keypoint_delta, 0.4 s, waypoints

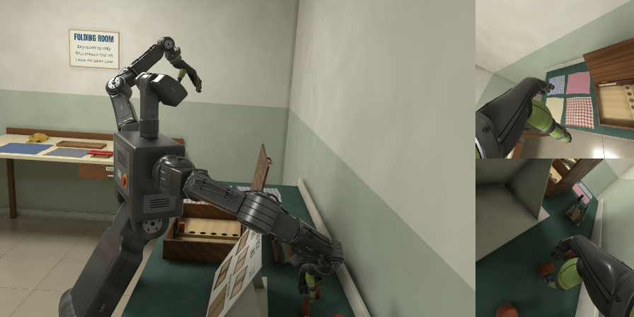R 266 706 1175, 1 100 1, -19 -1 98, 41, tips 15 19 125, 24 75 126, 6 75 125, -10 40 66, -21 39 60. L -224 141 1931, 0 100 0, -88 0 -48, 96, tips 15 12 123, 21 -106 124, 4 -106 125, -13 -107 122, -28 -104 102. Base. Camera 777, 1 23 97, 100 -6 0

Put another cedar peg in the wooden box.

R500520500501500496499500505t500499500i500500500m500500500r500501499l500500500 L500500500 B500500500
